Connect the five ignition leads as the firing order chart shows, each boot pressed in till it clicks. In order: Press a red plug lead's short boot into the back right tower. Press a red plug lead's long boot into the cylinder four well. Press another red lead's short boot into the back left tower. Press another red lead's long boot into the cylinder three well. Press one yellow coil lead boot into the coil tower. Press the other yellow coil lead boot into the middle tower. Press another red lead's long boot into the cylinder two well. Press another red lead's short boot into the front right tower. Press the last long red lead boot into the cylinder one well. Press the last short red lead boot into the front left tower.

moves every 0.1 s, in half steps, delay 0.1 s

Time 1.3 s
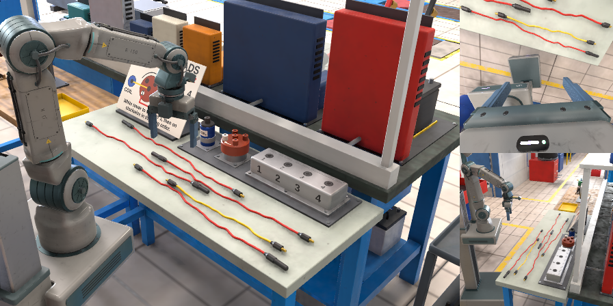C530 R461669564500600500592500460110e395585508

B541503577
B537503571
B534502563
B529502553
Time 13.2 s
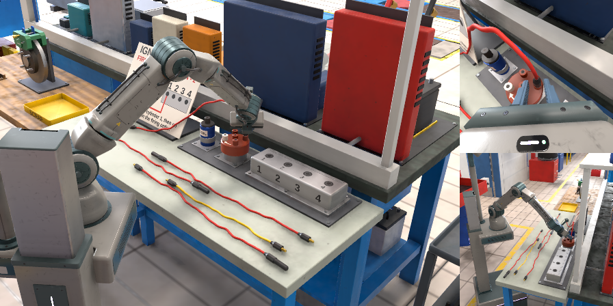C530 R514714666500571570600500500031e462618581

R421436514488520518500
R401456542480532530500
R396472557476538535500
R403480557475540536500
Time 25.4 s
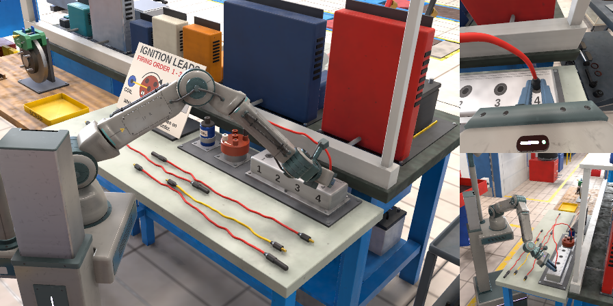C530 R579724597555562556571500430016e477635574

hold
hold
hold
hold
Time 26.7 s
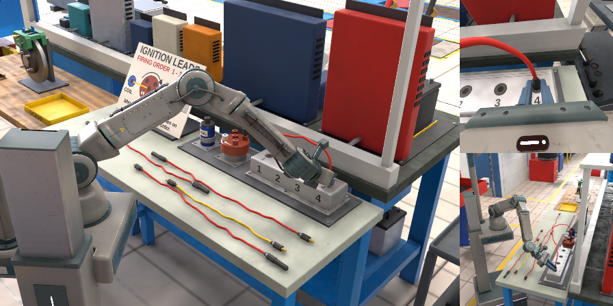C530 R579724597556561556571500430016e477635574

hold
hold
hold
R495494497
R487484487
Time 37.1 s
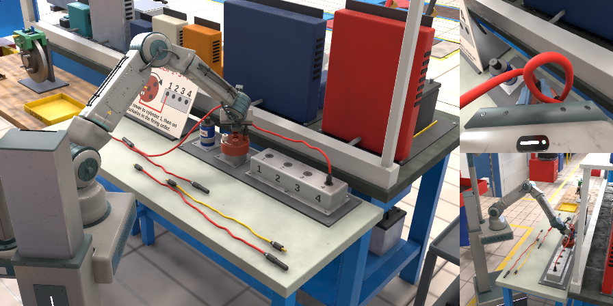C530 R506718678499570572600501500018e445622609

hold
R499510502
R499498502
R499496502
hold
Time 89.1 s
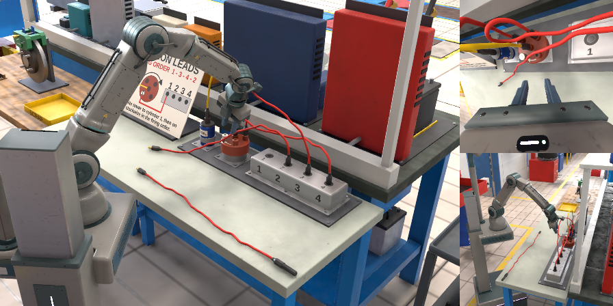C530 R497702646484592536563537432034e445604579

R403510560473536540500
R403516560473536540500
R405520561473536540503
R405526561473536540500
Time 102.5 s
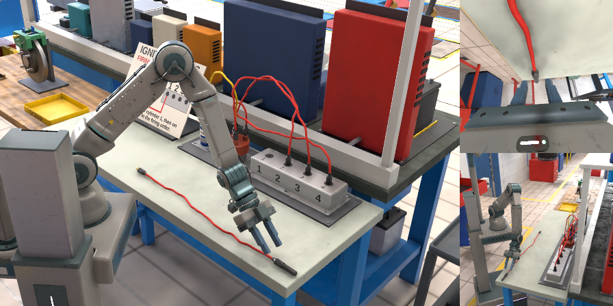C530 R530738529548572450573500569037e464617571

R518530481503500502500
R513524485
R510514490
R503506495
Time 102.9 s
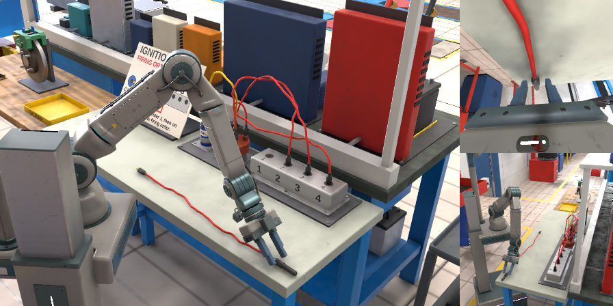C530 R533744525546574451572500569037e469621568

R501502498
hold
R500500500500500500464
hold
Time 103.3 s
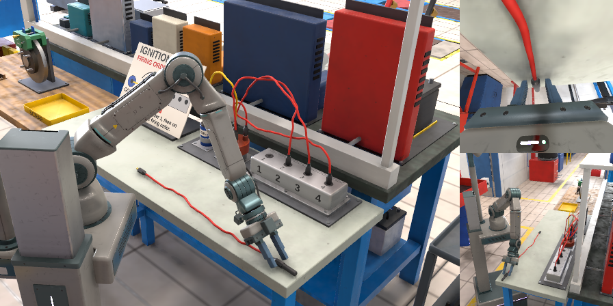C530 R534745525546574451572500569037e470622568

hold
hold
hold
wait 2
R502482501
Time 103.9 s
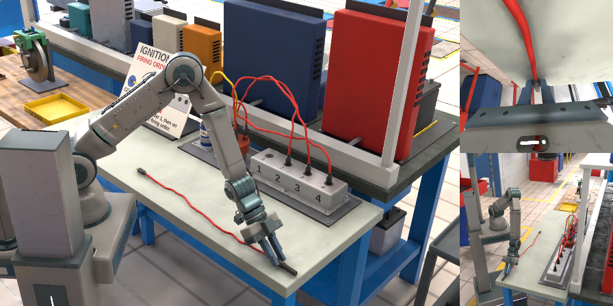C530 R534745525546574451572500569018e470622568

R504462505
R510442521506504502500e465464515
R519436537511506505500e461456493
R524436553520510506500e464450449
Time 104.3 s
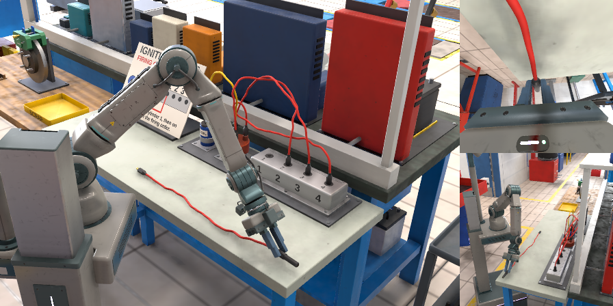C530 R535736527545576452573499568018e466618569

R521442565531514511500e471456415
R516446576539516514500e477466409
R512450596546518517500
R510450613553522519500
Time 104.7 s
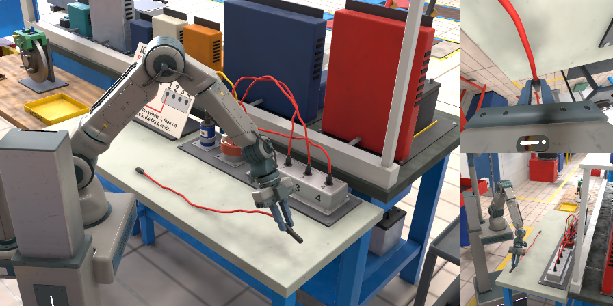C530 R540724541535587466580491559018e460609556

R507450625556524521500
R500454631556524521500
R497460633557524519500
R493462635555524518500
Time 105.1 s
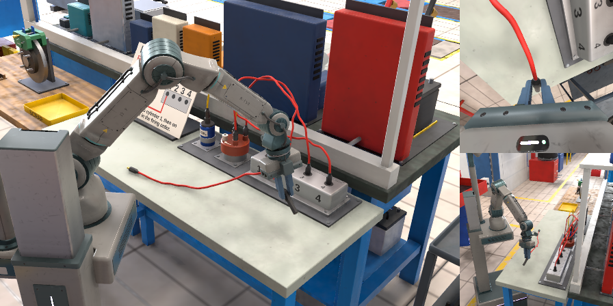C530 R541714567520598496590484540018e459609546

R490466636555524518500
R486470638554524520500
R484474637556524521500e522526474
R482476637557524519500e525530474
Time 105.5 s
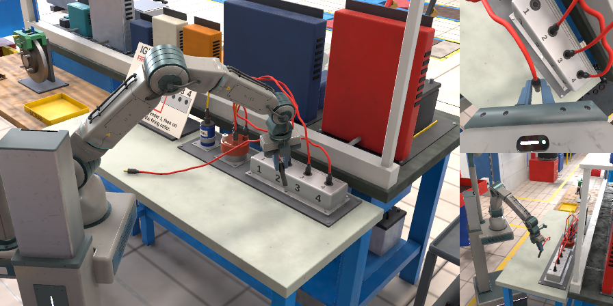C530 R539707594509595531597485518018e462611542

R480482639557524519500e529534476
R480488643555524518500e534540482
R483504639545520516500
R488520627531514511500
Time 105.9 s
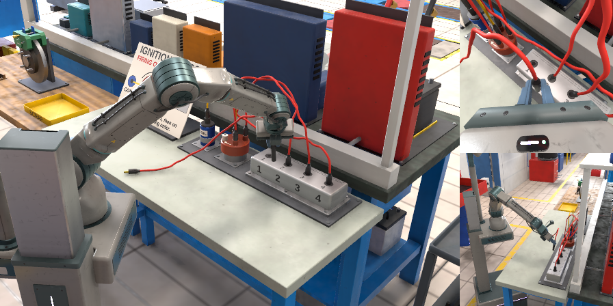C530 R535703623506578563600495497018e467618539

R494530598517508507500
R500534560
R504526527
R502514508
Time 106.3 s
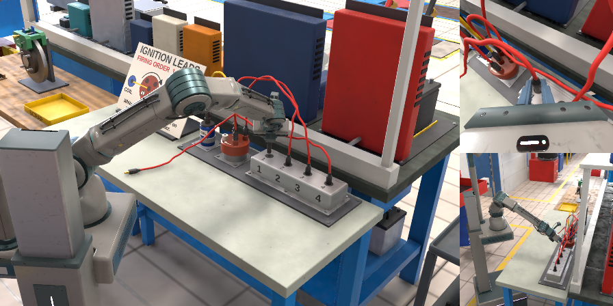C530 R535708640506571570600499492018e474626543

hold
hold
hold
hold
R502508501502500501500
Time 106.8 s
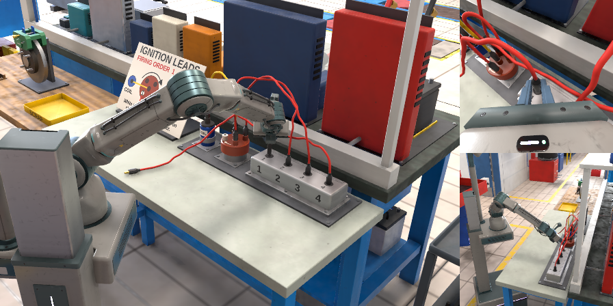C530 R535709641506571570600499492018e475627544

R502516504503500502500
R503522502
R500520500
R498512499
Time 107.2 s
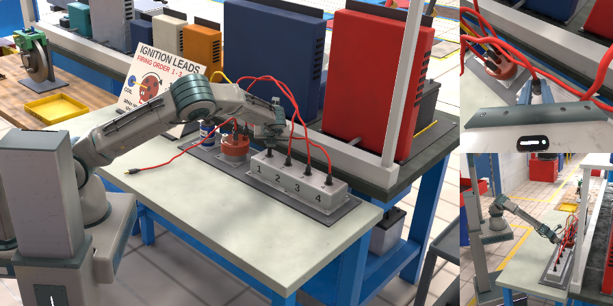C530 R535712641505570571600500492018e477629544

hold
hold
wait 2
R500508500
R500518500
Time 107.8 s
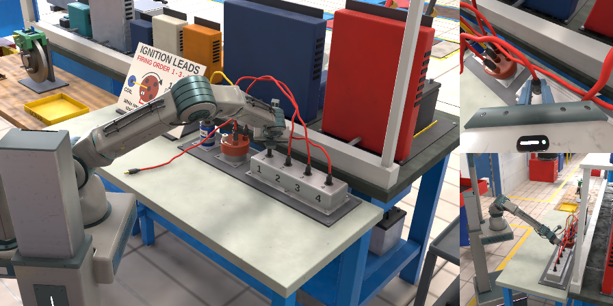C530 R535713641506570571600500492018e477630544

R500530500
R500536500
R500548500
R500550500
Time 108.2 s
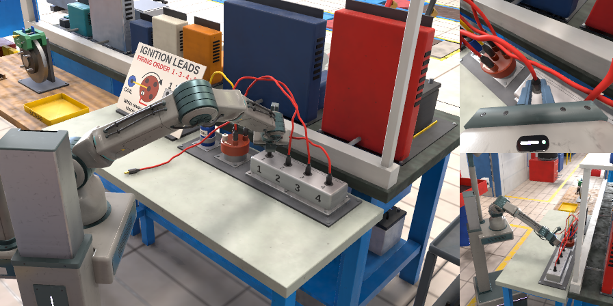C530 R535717641506569572600500492018e479633543

R501556503
R501544503
hold
R499530502
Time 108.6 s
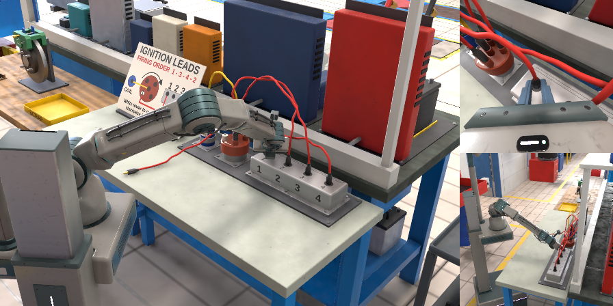C530 R535722641506568573600500492018e481638542

hold
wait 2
R501512503
R501498503
R501496503
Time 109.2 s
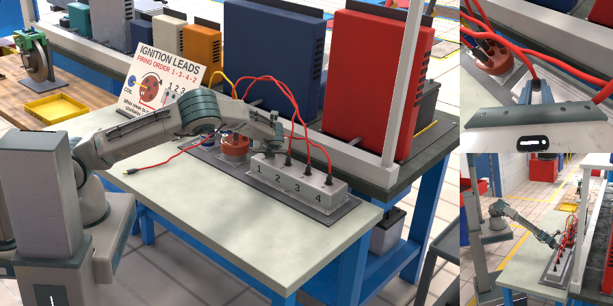C530 R535722641506568573600500492018e481637542

hold
hold
R500500500500500500500
hold
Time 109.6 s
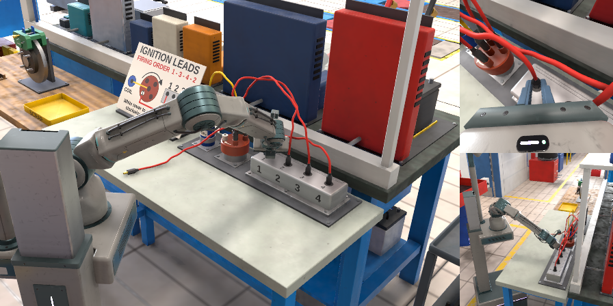C530 R535722641505570572600500492018e481636543

hold
hold
R500500500500500500513
hold
hold
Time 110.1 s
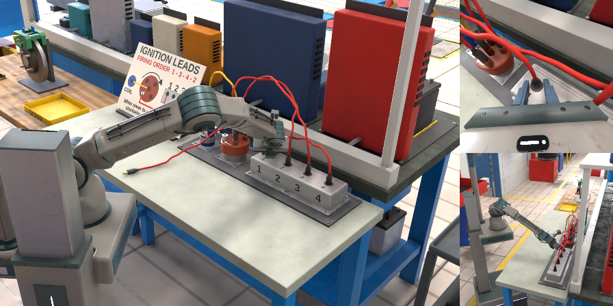C530 R535722641505569572600500492031e481636543

hold
R498494496
R497482486497500501500
R487466477497502501500
R460452470496502502500
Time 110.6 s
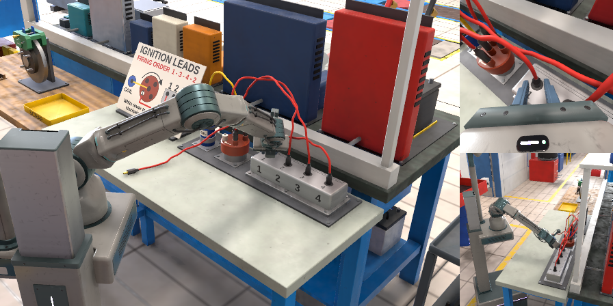C530 R535720639505570571600500492031e480635542

R427444472490506508500
R396448482474514516500
R379458497464520524500
R373468505456524528500
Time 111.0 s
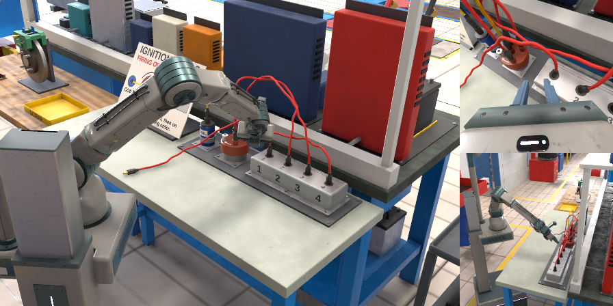C530 R519710634504578562599507485031e468618542

R374474504455526530500
R376478505453526531500
R373484508453526531503
R374492511453526531500
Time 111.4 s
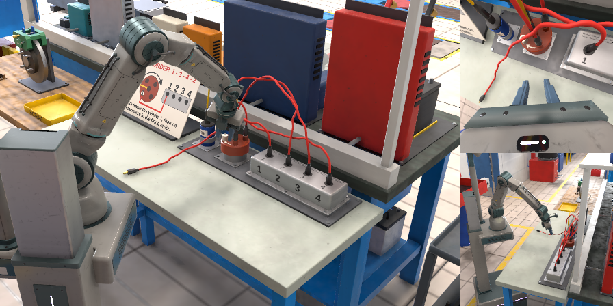C530 R493705635495593535591518464031e447600561

R375498514453526531500
R375502517453526531500
R374508521454526532500
R373518523454524532500
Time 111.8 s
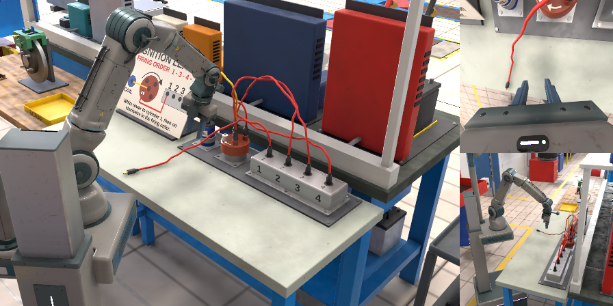C530 R467705637479597507578521441034e437597574

R377528525454524532503e515534566
R381538526454524532500e524546572
R388550526455526530500e529556578
R395564526455526530500
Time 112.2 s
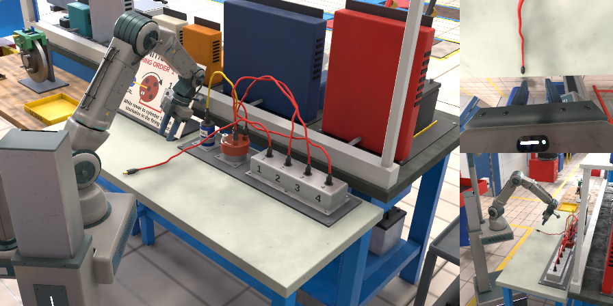C530 R443711642457588482562514423037e439603587

R407578524458524530500
R427590518467518524500
R451588512478512514500
R472568505491506506500
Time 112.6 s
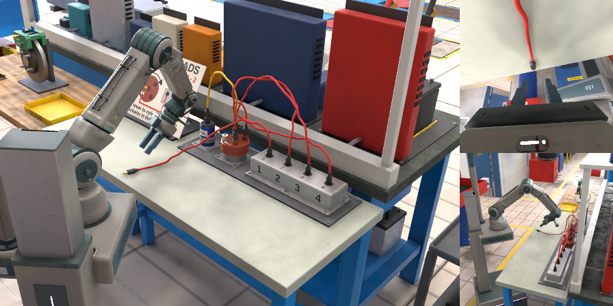C530 R425727646439572467548501412037e445619605

R488544499
R497520498
hold
hold
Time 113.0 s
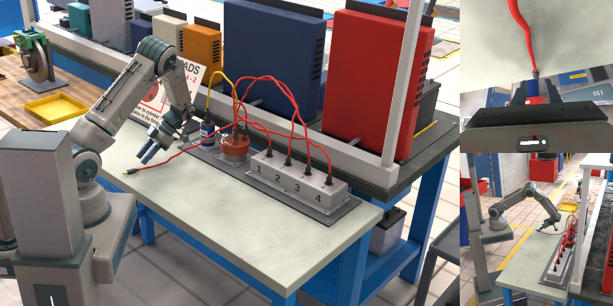C530 R422735646437570467547500411037e447627610

R500498500500500500500
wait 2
R497504498
R491512496
R480522491
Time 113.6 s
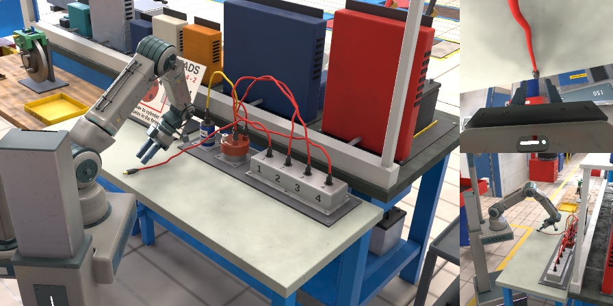C530 R422735646437570467546500411037e447626610

R472530488499500502500
R469534486
R470534484
R475526488
